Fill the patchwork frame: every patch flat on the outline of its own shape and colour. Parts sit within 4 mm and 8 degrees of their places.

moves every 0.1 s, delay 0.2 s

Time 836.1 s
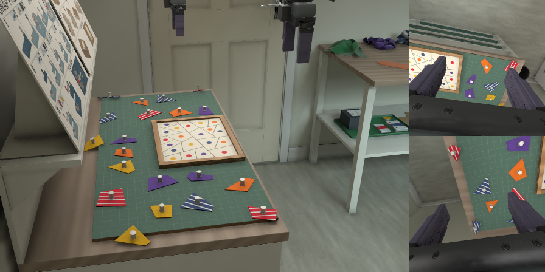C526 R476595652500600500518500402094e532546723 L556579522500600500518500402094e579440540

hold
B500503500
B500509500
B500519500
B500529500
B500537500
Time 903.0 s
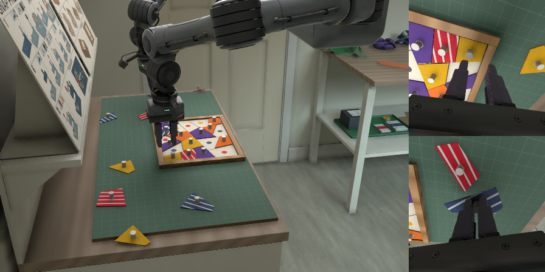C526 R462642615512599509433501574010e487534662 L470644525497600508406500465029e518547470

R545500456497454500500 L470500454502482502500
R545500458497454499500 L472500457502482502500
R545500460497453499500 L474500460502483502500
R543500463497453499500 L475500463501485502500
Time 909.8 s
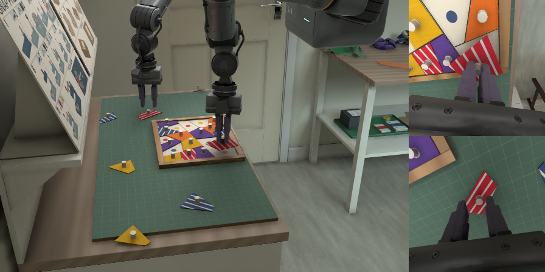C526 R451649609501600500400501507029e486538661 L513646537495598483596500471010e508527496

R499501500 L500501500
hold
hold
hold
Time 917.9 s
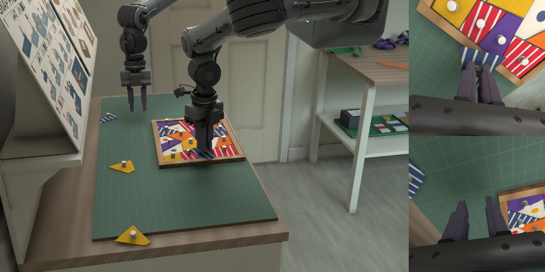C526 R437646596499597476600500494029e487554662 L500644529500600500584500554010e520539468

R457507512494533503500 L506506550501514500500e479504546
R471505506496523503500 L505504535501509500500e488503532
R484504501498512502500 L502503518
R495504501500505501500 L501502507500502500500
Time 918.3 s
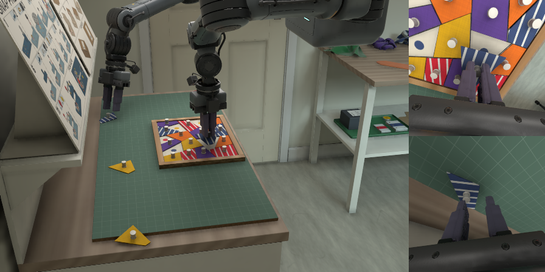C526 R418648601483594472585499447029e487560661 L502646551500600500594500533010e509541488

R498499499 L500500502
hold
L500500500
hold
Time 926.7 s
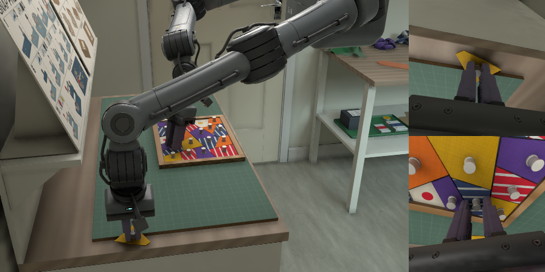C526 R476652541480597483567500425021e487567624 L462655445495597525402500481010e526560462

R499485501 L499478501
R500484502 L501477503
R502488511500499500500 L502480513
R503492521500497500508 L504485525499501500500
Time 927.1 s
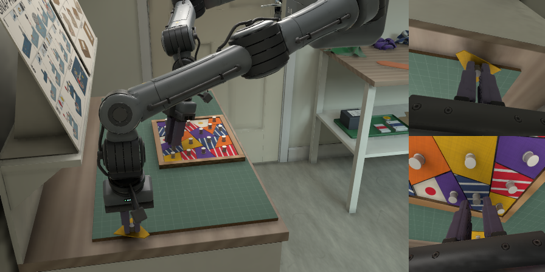C526 R476646541480596483567500425021e486564625 L461646446495597525402500481010e528555459

R505496536500495500500 L506491542499502500500
R507499549500493500500e499496551 L507497555499502500500e514497486
R509501560500491500500e504496562 L508500564498503499500
R509500565500488500500e510494570 L509500568497504499500
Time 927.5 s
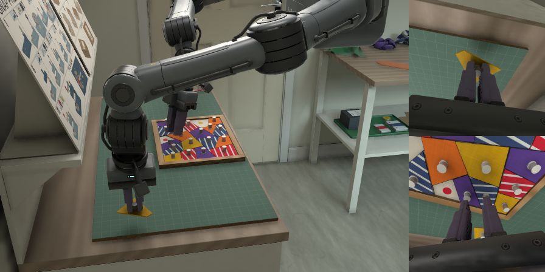C526 R478644556481596481572500430029e485563641 L463642462496597523401500483010e536552451

R510501567500485500500 L509500568497505499500
R510500566500482500500 L509501567496506499500
R510500566500480500500 L509500567496506500500e479496519
R509500567499479500500 L509500568495506500500e474492526
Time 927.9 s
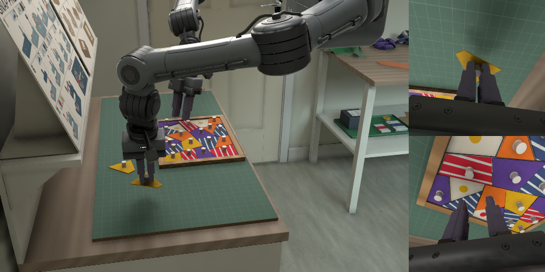C526 R482644582485596478584500445029e492560673 L466642489498598519401500489010e533553454

R509501567499478500500 L509500567495507500500e471488532
R509501567500478500500 L509500567495507499500e468488540
R509501566500479500500 L509500566495506499500e469489546
R509501566499480500500 L509501566495506500500e471493551
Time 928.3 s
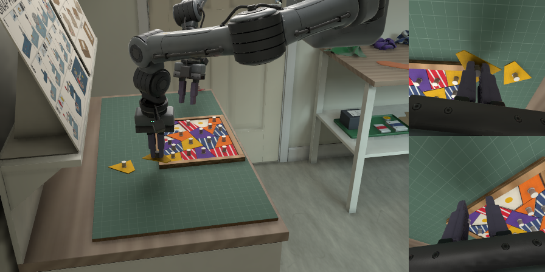C526 R485644612493596473597500475029e512555701 L470642519500599511400500499010e520549468

R510503568500482500500 L509502567495506501500e473492557
R510506567500485500500 L509504567496505500500e478493561
R509508564500488500500 L508506565497504500500e484500561
R508509559500490500500 L508507562498503500500
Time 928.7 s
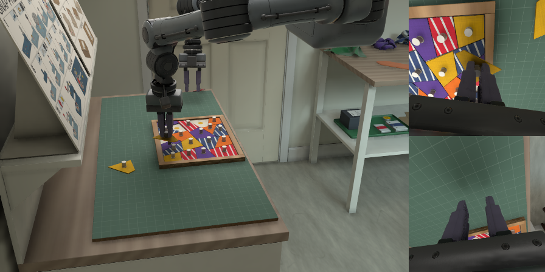C526 R489645641501596471600500503029e534549715 L473643549500600503400500508010e508545493

R507509547500493500500 L507507552
R506508534500496500500 L506506541499501501500
R503506519500498500500 L503504524
R500504509 L501503511
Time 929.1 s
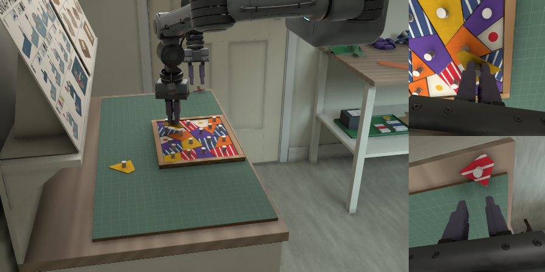C526 R492649665505596471599500516029e545546719 L476646574501600500401501512010e505549515

R499503502500499500500
L500500500
R500500500 L500500500
hold
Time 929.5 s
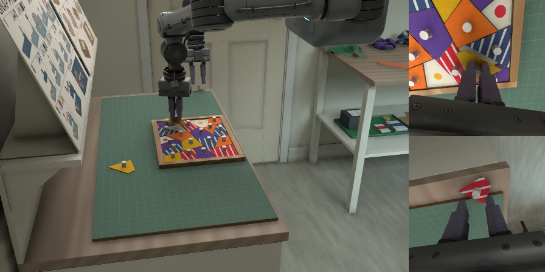C526 R492650669505596471598500518029e545546720 L477647579500600500401500512010e505549518

hold
R500500500500497500500
R500500501500493500500
R500500503499488500500
R501500504499485500500
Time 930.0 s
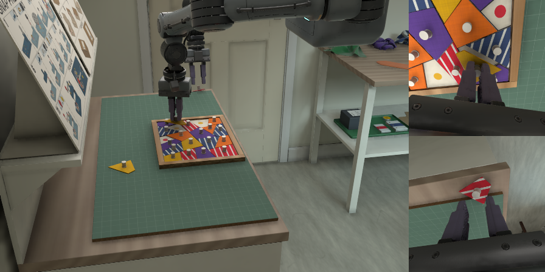C526 R493650669506596471598500521029e544546719 L477647579500600500401500512010e505550518

R501501504499483499500
R501502503499483499500
R500501503499487500500
R500501502500491500500 L500501500
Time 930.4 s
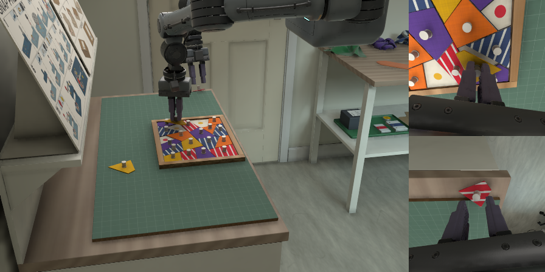C526 R493650671514595472590500544029e540547718 L477647579500600500401500512010e505550518

R500505502 L500505500
R500508500500499500500 L500510500
R500509500 L501511500
R500508500 L500509500
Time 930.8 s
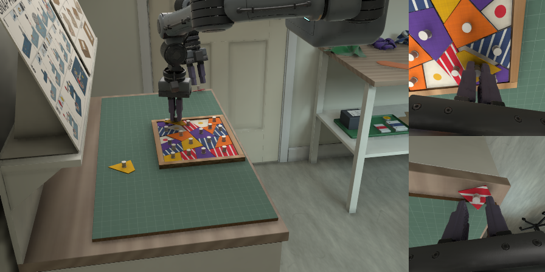C526 R493653671517595473584500554029e538548717 L477649579500600500401500512010e505551518

R500505500 L499506500501500500500
R500503500 L500505500
R500502500
R500502500 L500501500
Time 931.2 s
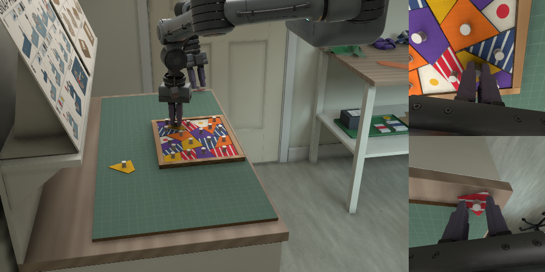C526 R493655671517595473584500554029e537549717 L477652579500600501401500512010e505553518

hold
hold
hold
R500499500500500500470 L501500500500500500512
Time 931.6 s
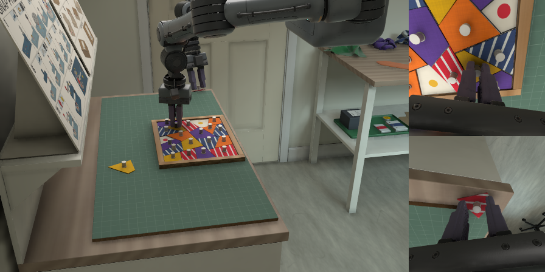C526 R493656671517595473584500554029e537549717 L477653579500600501401500512010e505553518

hold
R500500500
hold
hold
hold
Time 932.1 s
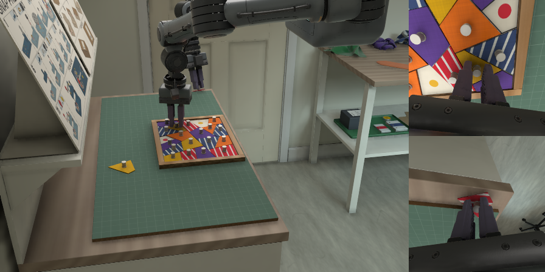C526 R493655671517595473584500554010e537549717 L477653579500600501401500512022e505553518

R500496500 L499497500
R500488500 L500492500
R500481500 L500488500
R500478499 L500486500
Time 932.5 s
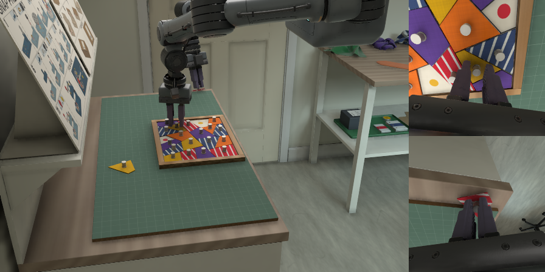C526 R493653671517595473584500554010e538548717 L477651579500600501401500512022e505552518

R498478493500499499500 L499487498e498488498
R496481484500498500500 L497490496e499488497
R493486470501495501500 L495493491500501500508e498489496
R490493456502492501500 L492497486500502500500e499493492
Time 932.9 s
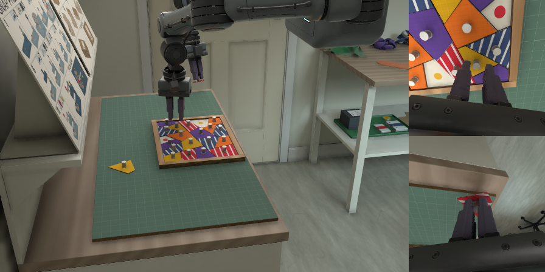C526 R492644668517595474584500555010e539548718 L476646578500600501401500512022e504548516

R487498445503489501500e456504480 L488500478500502500500
R486500438503485502500 L484500472500503500500
R485500435503481504500 L480500466499504500500
R486500434504478505500e441503453 L477500460499504500500
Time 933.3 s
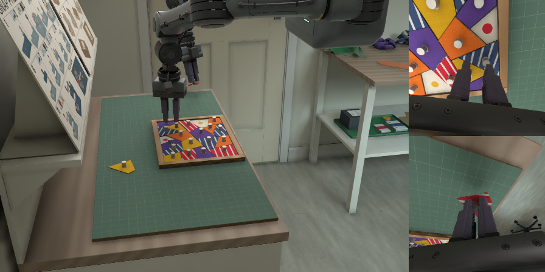C526 R486642641519597482570500571010e521550709 L470645567500600500401500517030e505545510

R486500433504475506500e441491443 L475500456500505500500
R485500433504474507500e445486435 L473500453500505500500
R485500434503474507500e455484432 L473500452500505500500
R486501435502474507500e463487430 L474501453500505500500
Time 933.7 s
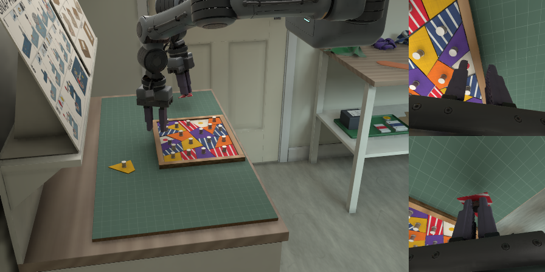C526 R481642615515599493543500590010e496547684 L460645550500600500403500523030e506543501

R486501435502475507500 L475501457500505500500
R486504435501478506500 L478504461500504500500
R486505435500481505500e487500433 L481505467500504500500
R487506438500485505500e494500436 L485507473500503500500e500504500
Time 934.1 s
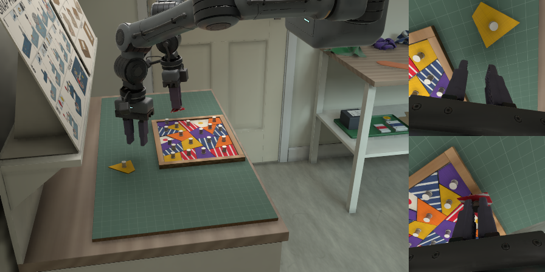C526 R474643583506600500503500600010e484544652 L449646528501600500405501531030e507543496

R488506446499489504500e499503445 L489507481500502501500e500501500
R491506458499492502500 L492506487e500503500
R494506472499495502500 L495506493500501500500e501507502
R497505486 L498505498e501506502
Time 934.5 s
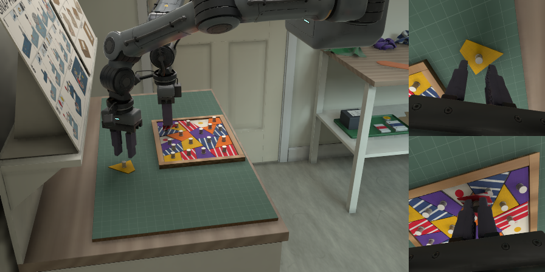C526 R470645562501600500488500599010e483545627 L445648520500600500406500533030e507545496

R499503495 L500502500e501501500
R499500499500500500500 L500501500
hold
hold
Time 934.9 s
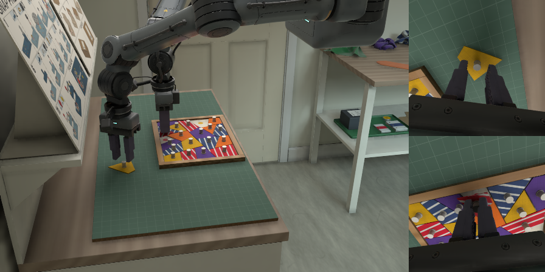C526 R469647558500600500487500599010e484546623 L444650520500600500406500534030e507546497

hold
hold
R501506500 L500504500
R501511501 L500508501
R501511501 L500509501
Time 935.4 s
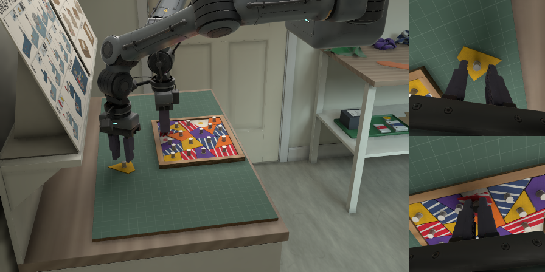C526 R469648558500600500487500599010e484546623 L444650520500600500406500534030e507547497

R500509500 L500508501
R499507499 L500505500
R499505499 L500503499
L500502499
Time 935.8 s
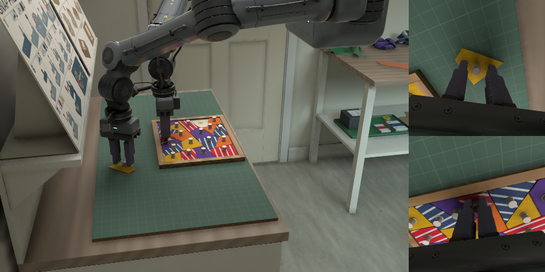C526 R470652558500600500487500599010e484549622 L444654520500600500406500534030e507549498

R500501501 L500502500
hold
hold
hold
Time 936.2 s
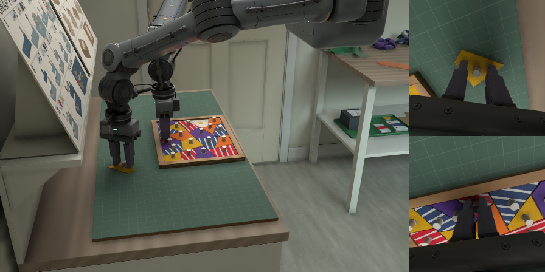C526 R470652558500600500487500599010e484549622 L444655520500600500406500534030e507550498

hold
hold
L500500501
hold
hold
hold
R500501500500499500511 L500500500500500500470
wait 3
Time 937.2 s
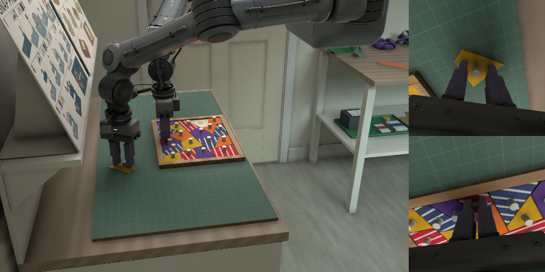C526 R470652558500600500486500599010e484549622 L444654520500600500406500534028e507550499

hold
hold
R500496500 L500495500
R500491500 L501487500500500501500
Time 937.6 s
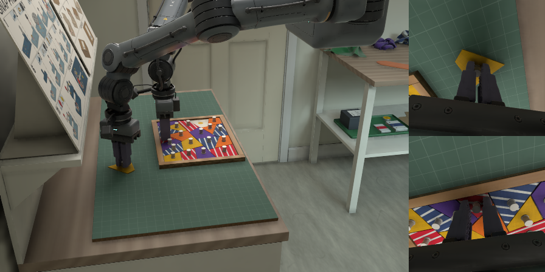C526 R470653559500600500486500599021e484550622 L444654520500600500406500534010e507550499

R499486500 L500481501
R500482500500501500500 L500477501
R501478504500503499500 L504479506
R503476510501505498500 L510484512500501500500
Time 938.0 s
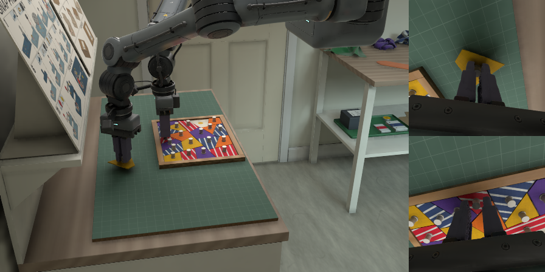C526 R470647559500600500486500599021e484546624 L444647520499600500406499534010e507545495

R505476521501510497540e498481521 L519491524500503499500
R508475532500516496540e499477533 L528496536500505499500
R511475545499522494540e501475549 L535500545500507500500e500493504
R514475555499528492540e506478561 L539501551500509500500
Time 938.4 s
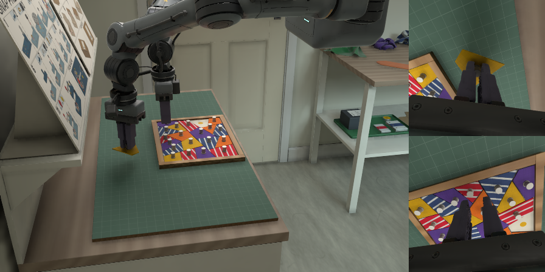C526 R471637565503600500498500600021e483538634 L450642528500600500407500537010e508540493

R515477561498534491540e513488574 L540501553500510500500
R516480565496538490540 L542501553500511499500
R517482566495538491534 L542501554500511499500
R517485565494537492500 L541504554500511500500
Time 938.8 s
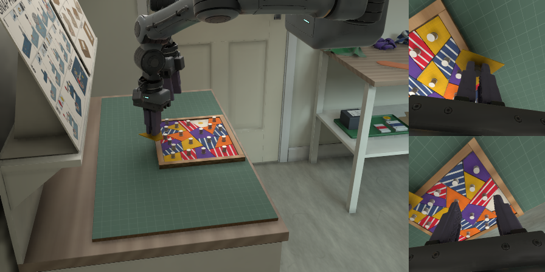C526 R477627590513599493543501590067e488533666 L467642551499600500413499549010e506539499

R516489560494534493500 L541505552500510500500
R514493553494529495500e555508561 L540506550500508499500e498505538
R511496542495522497500 L534507543500507499500
R508498532497515498500 L526507534500505500500
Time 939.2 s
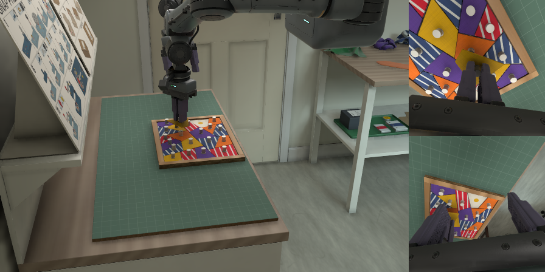C526 R484620620515595474586500551094e510537700 L487644577500600500423500564010e504541515

R504500519498510498500 L517505522500503500500
R501500509499505499500 L509503511
R500500504 L503502504
R500500501500500500500
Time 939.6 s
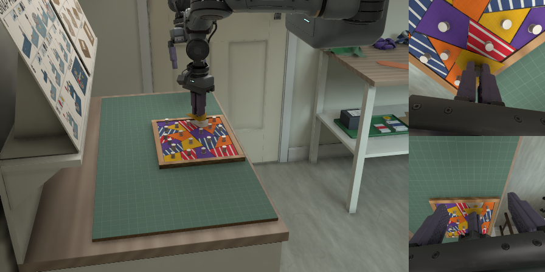C526 R486620630512594468594500535094e522539709 L495646588500600499427500568010e505544524

L500500500
hold
hold
hold
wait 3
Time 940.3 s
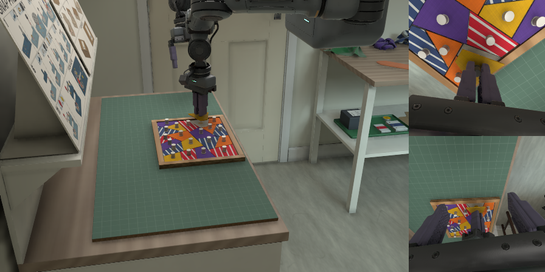C526 R486620630512594468594500535094e522539709 L496647589500600500426500568010e505544524

L500505499
L500511498501499500500
L500511499
L499509499
L500506501
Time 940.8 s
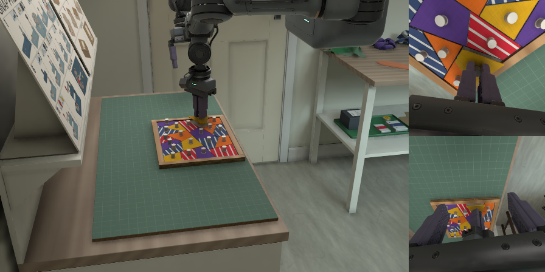C526 R486620630512594468594500535094e522539709 L496650588500600500426500567010e505546524

L500504501
L500503500
L500502500
hold
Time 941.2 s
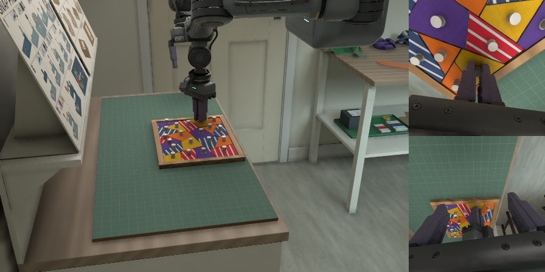C526 R486620630512594468594500535094e522539709 L496652588500600500426500567010e505548524

hold
L500501500500500501511
hold
L500501500500500500500
hold
